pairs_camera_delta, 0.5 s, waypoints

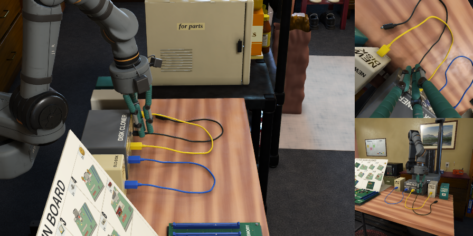R -87 30 1521, 17 84 52, 98 -14 -11, 14. Camera 1727, -2 -85 -52

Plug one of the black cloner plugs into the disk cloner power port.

position x=-17 y=+3 z=-1 rotation rx=-0.6 ry=-0.5 rz=+2.1 grip=-14
